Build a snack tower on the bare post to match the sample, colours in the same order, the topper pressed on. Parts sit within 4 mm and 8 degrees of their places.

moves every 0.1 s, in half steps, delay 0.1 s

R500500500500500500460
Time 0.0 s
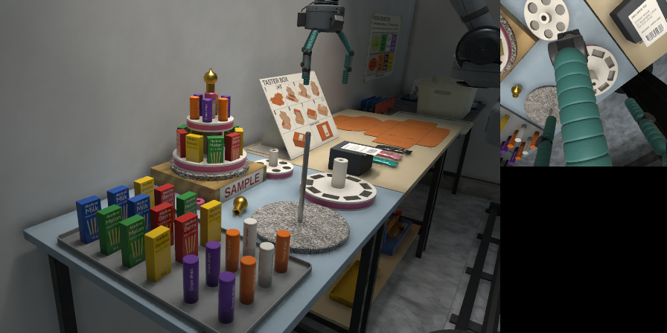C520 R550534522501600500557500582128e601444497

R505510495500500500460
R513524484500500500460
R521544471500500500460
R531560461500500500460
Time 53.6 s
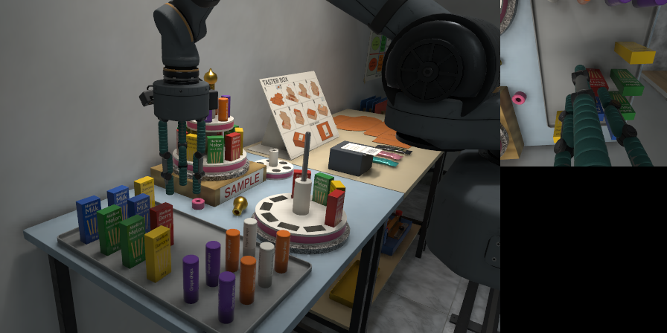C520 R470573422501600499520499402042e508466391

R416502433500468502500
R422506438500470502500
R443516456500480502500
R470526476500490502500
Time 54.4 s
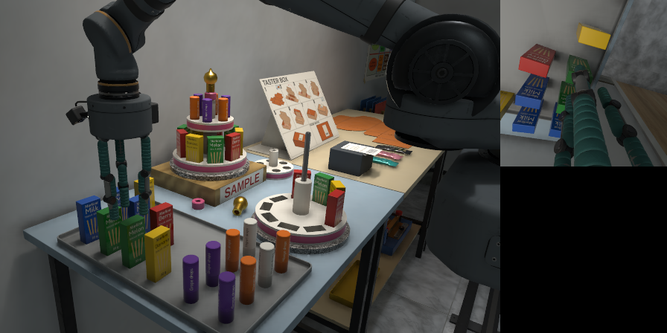C520 R450577406501600500545499411042e495475382

R502512500
R502526502500502500500
R500536502500504500500
R500540502500504500500e494530499
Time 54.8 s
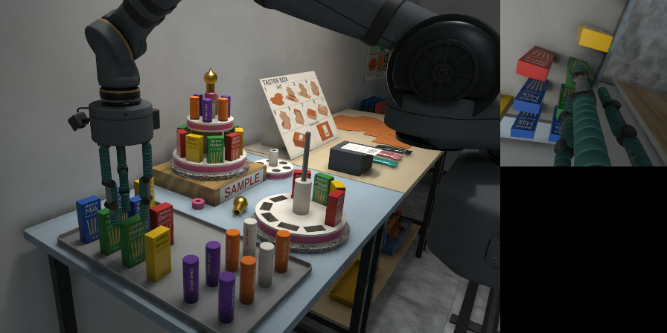C520 R450581406501600499544499410042e495476383

R500534500
R500526498500502500500
R500514500
hold
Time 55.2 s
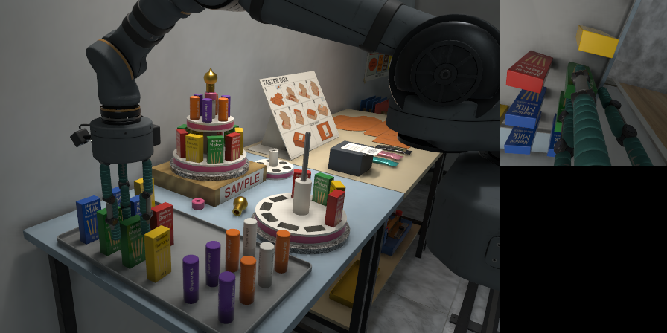C520 R450587406501600499542499409042e493482383

hold
R500500500500500502480
R500500500
hold
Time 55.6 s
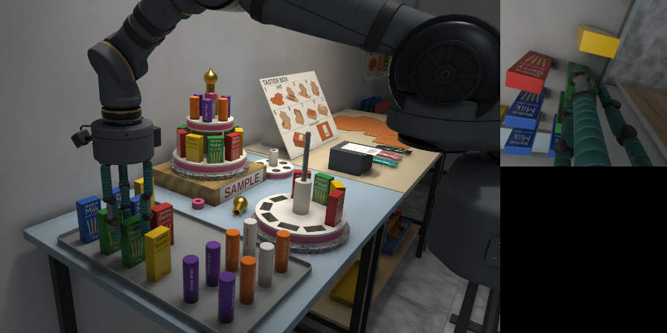C520 R450588406500600499542499409041e493482383

hold
hold
hold
hold
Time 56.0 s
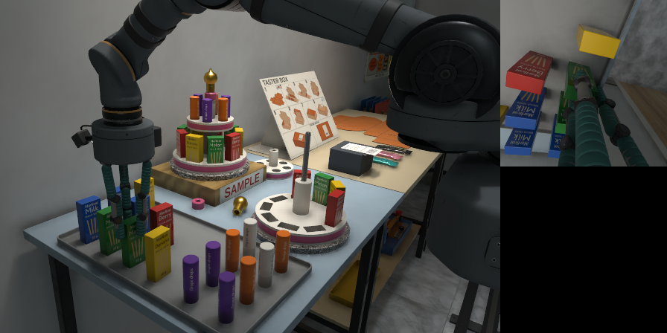C520 R450588406500600499542499409026e494482383

hold
R500478500
R500450500
R500422500
R504406501
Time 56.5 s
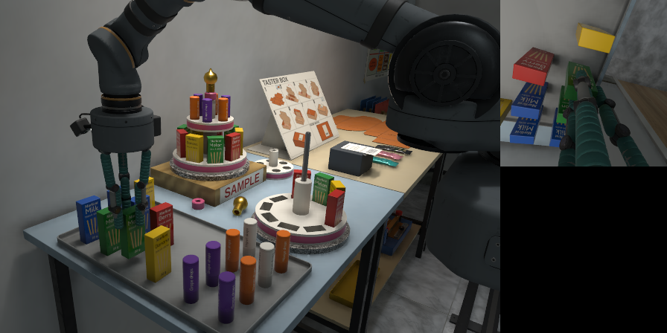C520 R450580406500600499542499409026e495479382

R519404505500504498500
R541414511498508498500
R570446518498516498500
R591478524498520498500
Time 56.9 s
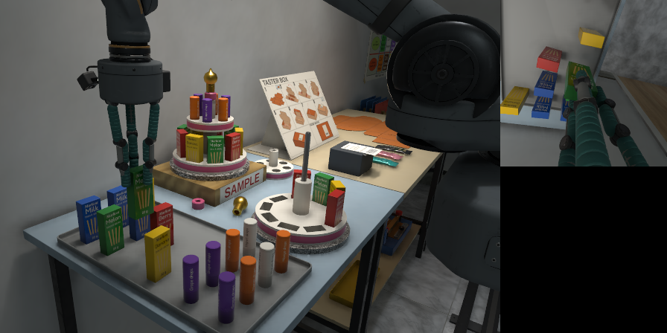C520 R456561408499600499538500407026e502465381

R601496528500522498500
R603502528500522498500
R601506526498522498500
R601506528498522498500
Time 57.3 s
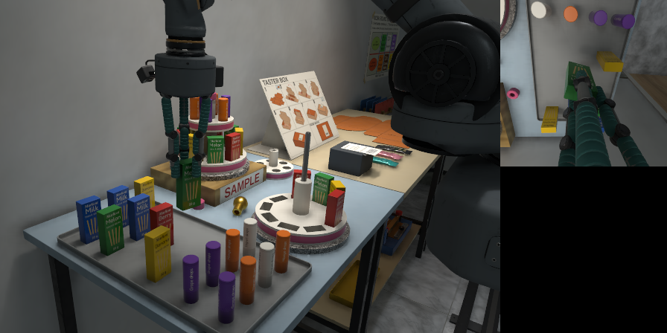C520 R478560414499600499522499402026e515455381

R603506528500522498500
R603504528500522498500
R603504528501522496500
R603506528501522496500
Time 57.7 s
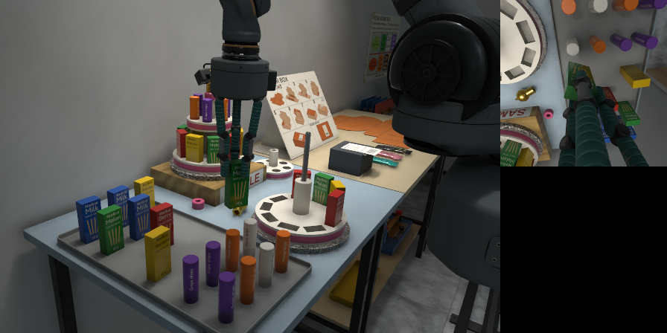C520 R500561419499600499505499400026e526450383

R601506528500522498500
R601504528498522498500
R603504528498524498500
R599510527500522498500
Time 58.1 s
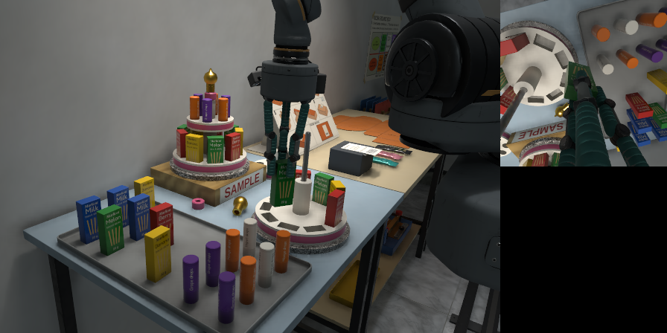C520 R522562425499600499488499401026e537446387

R579534522500518498500
R558558516500512498500e519528544
R529560507500506498500e506534536
R508546501
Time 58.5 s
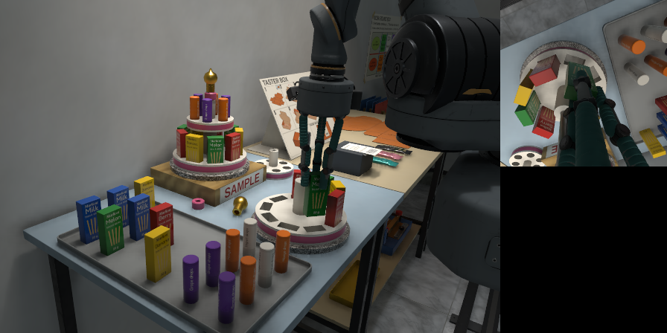C520 R538571429499600498476498403026e545449395

R500524500
hold
hold
hold
R498502498
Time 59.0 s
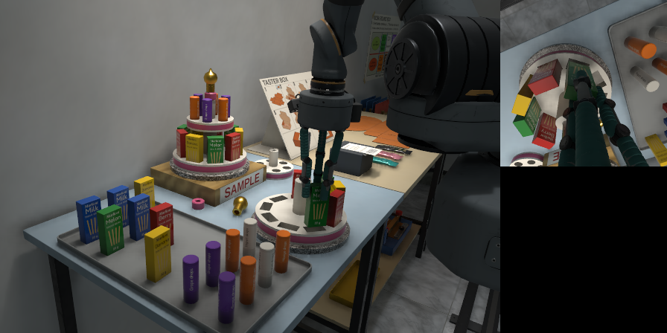C520 R538576429499600499476499403026e545452398

R498508498
R500510500500502500500
R500510500
R500510500
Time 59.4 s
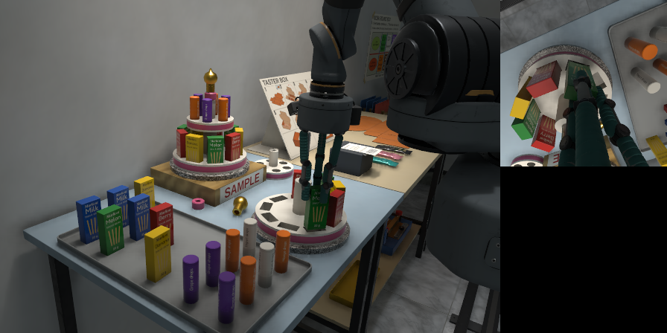C520 R538577429499600499475499403026e544453399

R500512498
R500512500
R500512500
R498510500
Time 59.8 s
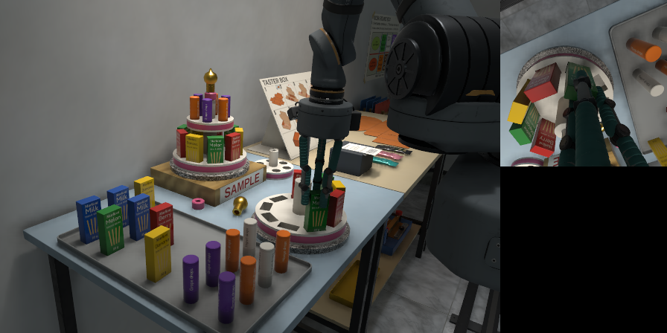C520 R538580429499600499475499403026e544455400

R498510500
R500512500
R500512500
R500508500500500500510
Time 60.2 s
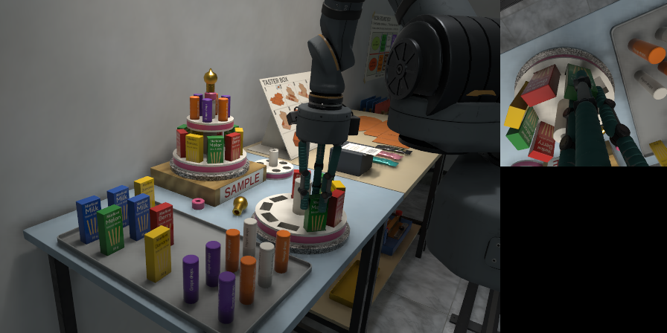C520 R538583429500600499475499403026e544456402

R500504500500500500509
hold
hold
hold
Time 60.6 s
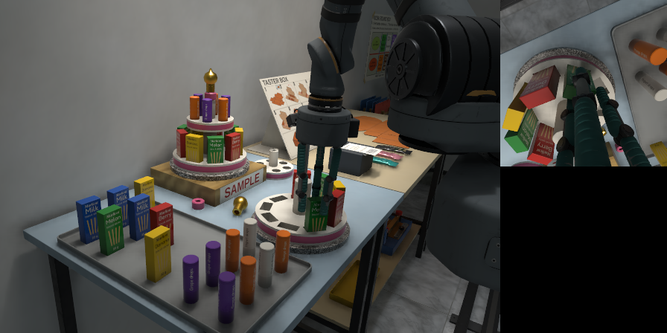C520 R538583429500600499475499403035e543457403

hold
R498476500
R492452497500498500507
R470438485500492500500
R444442474500484500500
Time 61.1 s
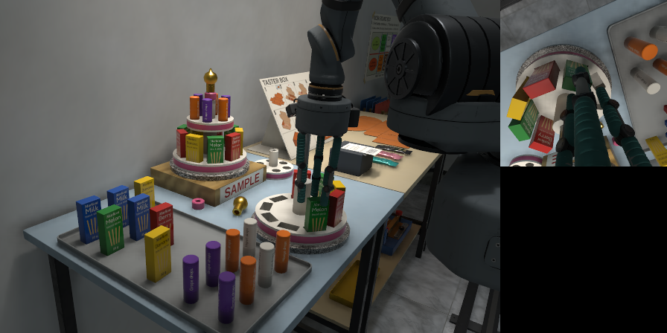C520 R537576428499600499476499403040e544454399

R419464464500476500500
R406490457498472500500
R400504454498472500500
R402506457500472500500
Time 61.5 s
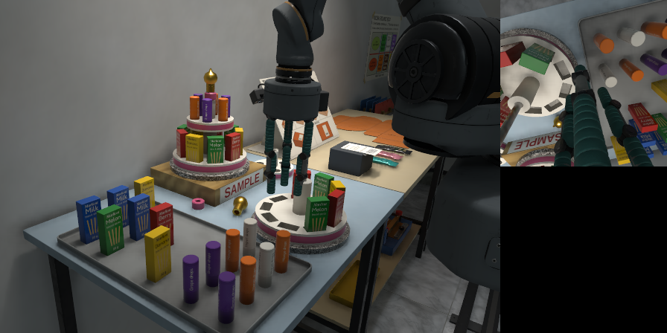C520 R519570420500600499494499400042e536449389

R400506456500472500500
R402506455500472502500
R402506457500472502500
R402504457500472502500
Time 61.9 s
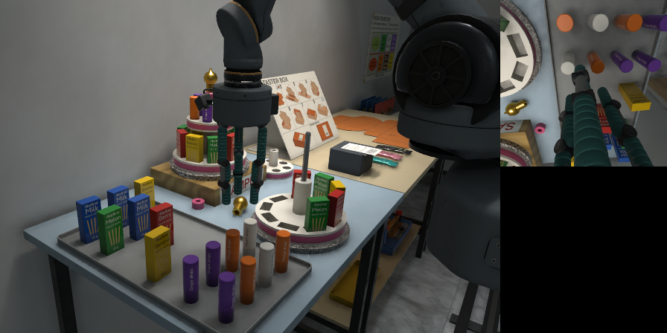C520 R497571411501600499516499401042e524453383

R402504457500472502500
R402506455500472502500
R404506457500472502500
R410508460500474502500
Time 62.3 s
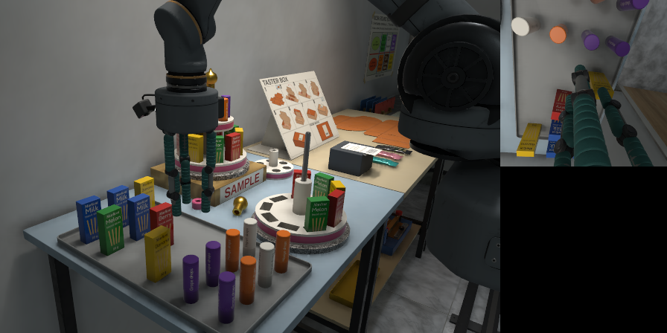C520 R476573401502600500537499407042e512458377

R436518473499482504500
R466528486499490504500
R489520496
hold
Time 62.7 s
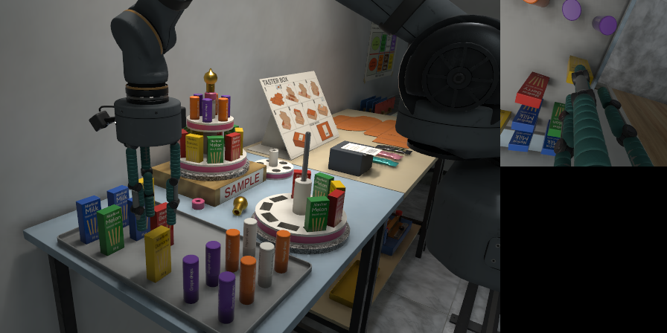C520 R464577396501600500548499412042e503465374

hold
hold
R500512500
R500526500
